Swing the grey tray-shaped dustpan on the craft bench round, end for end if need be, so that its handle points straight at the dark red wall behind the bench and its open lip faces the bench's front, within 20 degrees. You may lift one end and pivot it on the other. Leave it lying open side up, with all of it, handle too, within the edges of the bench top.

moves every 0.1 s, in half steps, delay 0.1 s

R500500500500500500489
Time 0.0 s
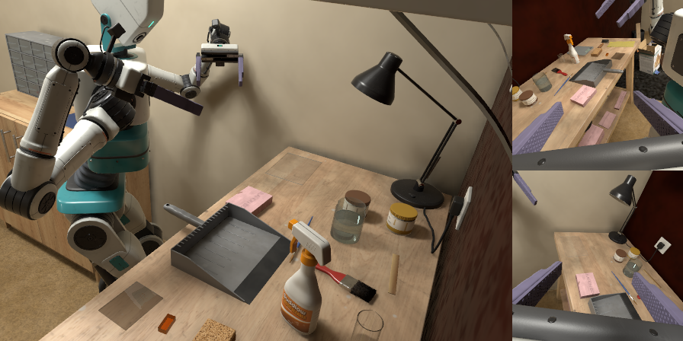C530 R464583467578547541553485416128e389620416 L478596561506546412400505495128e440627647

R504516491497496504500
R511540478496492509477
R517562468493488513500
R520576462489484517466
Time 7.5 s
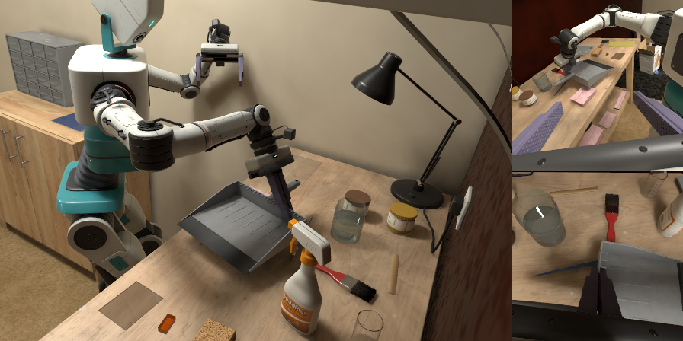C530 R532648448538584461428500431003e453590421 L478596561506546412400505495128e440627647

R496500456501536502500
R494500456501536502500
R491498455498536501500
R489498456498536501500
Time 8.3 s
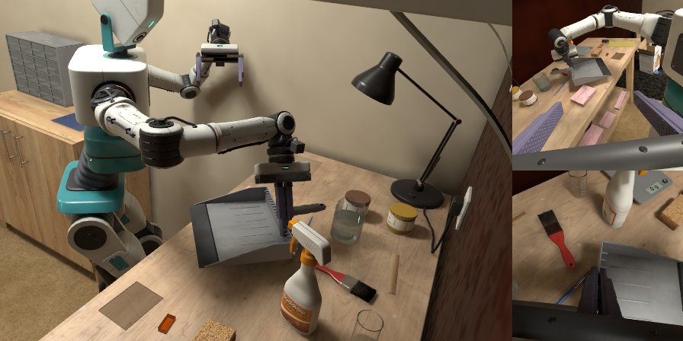C530 R527648428510584447402500481003e457589424 L478596561506546412400505495128e440627647

R471502456499538503500e497498499
R468506458499538503500e497496499
R466508459501538502500
R464514460501538502500
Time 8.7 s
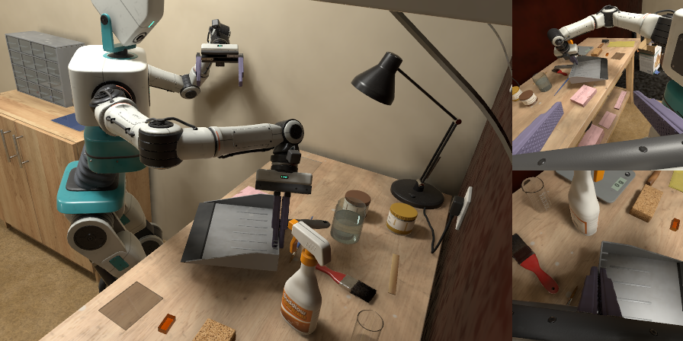C530 R521649419494584446401500510003e457590424 L478596561506546412400505495128e440627647

R461518462501536502500
R460520465500536500500
R460518470500534500500
R466518476501528502500
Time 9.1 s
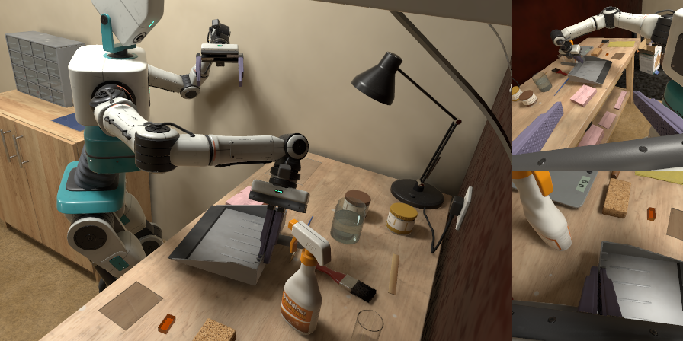C530 R513654411480584450407500538003e455591422 L478596561506546412400505495128e440627647

R474522482501520502500
R483524489501514502500
R491520496
R498514501503502501500
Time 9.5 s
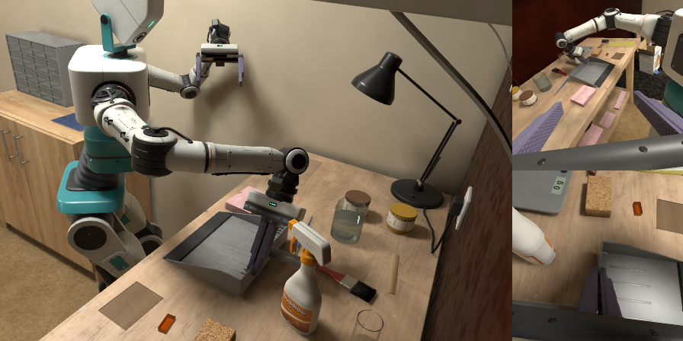C530 R508659407472584453414500551003e454593421 L478596561506546412400505495128e440627647

hold
R500502500
hold
hold
R500500500500500500532
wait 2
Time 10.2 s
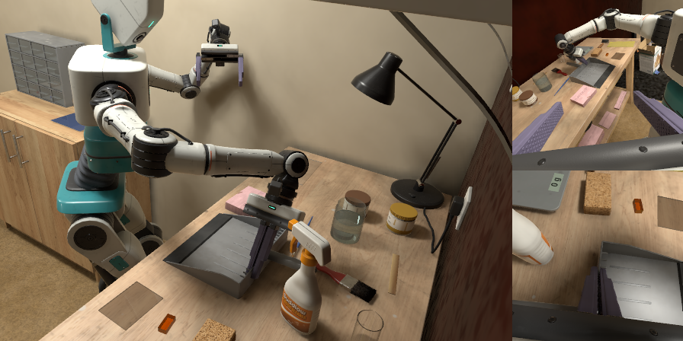C530 R508660407472584453414500551003e454594421 L478596561506546412400505495128e440627647

hold
hold
hold
R501498502
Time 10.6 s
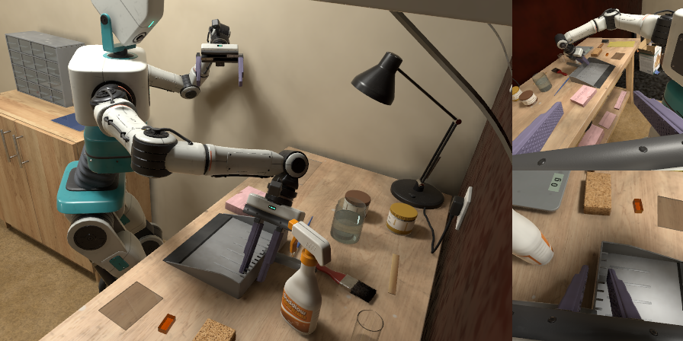C530 R507660407472584453414500551035e454594421 L478596561506546412400505495128e440627647

R506482510500498496500
R513464520501496490500
R516446528503492485500
R516436532503490480540
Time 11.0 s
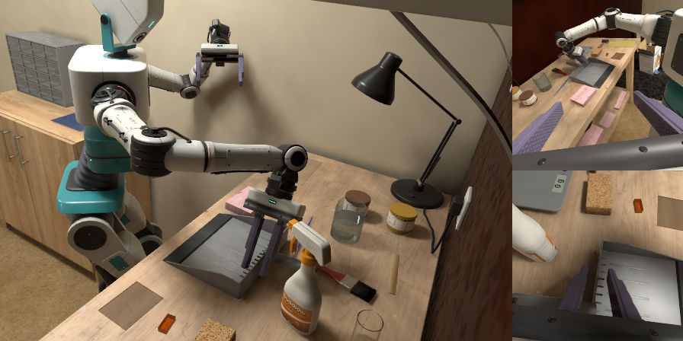C530 R509656409476585453413503550035e453593421 L478596561506546412400505495128e440627647

R509436529504488475540
R501440527504486470540
R493448524504484470540
R488452523504484470540
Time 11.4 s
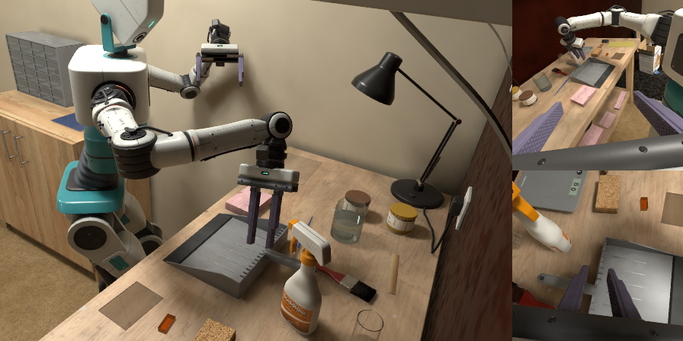C530 R511642416497589454411518541035e445593417 L478596561506546412400505495128e440627647

R480456522505486472540
R476458523505486472540
R471460523505486472537
R469462522503486473500e442544491
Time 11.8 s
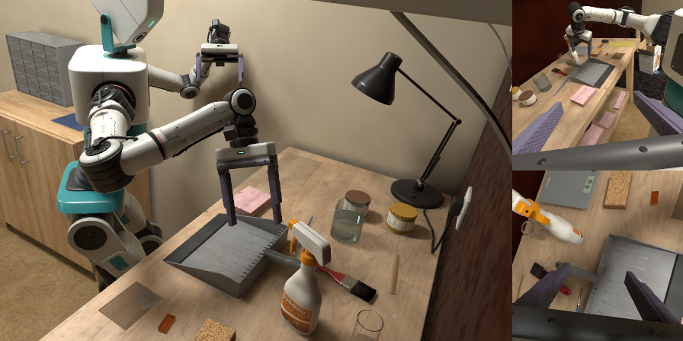C530 R507632421523588458413538532111e431598412 L478596561506546412400505495128e440627647

R470466519503486476500
R475472516504490479500
R485484510503494489500
hold
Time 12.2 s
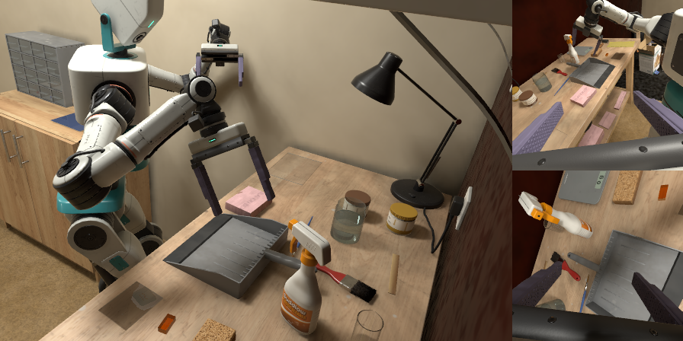C530 R501625425544582464419553525128e420607410 L477596561506546412400505495128e440627647

R500502500
hold
hold
hold
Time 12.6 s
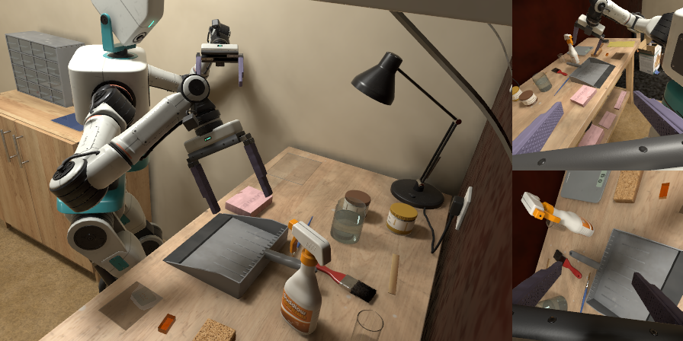C530 R500624425545582465420554524128e419608410 L478596561506546412400505495128e440627647

hold
hold
hold
hold
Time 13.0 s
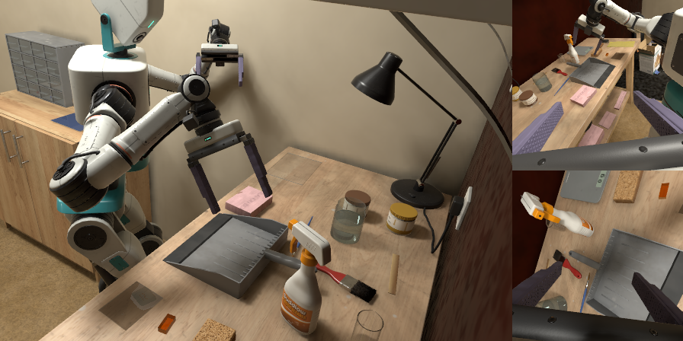C530 R500624425545582465419554524128e419608410 L478596561506546412400505495128e440627647

hold
hold
hold
hold
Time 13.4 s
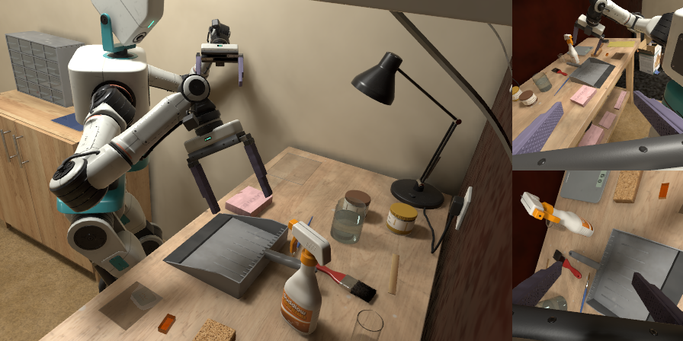C530 R500624425545582465419554524128e419608410 L478596561506546412400505495128e440627647

done
